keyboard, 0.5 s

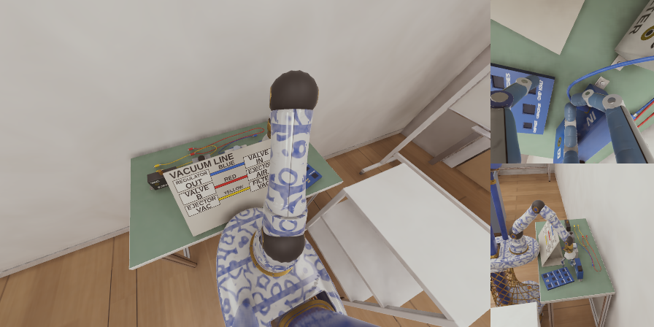R 124 671 554, -3 99 10, -37 -10 92, 38, tips 0 -63 147, 8 2 138, -9 2 138. Base. Head -22 54. Camera 718, 0 81 59, 100 0 0

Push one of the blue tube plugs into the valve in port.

> z17 thumb 0 -7 1 index 16 8 4 middle -16 6 4
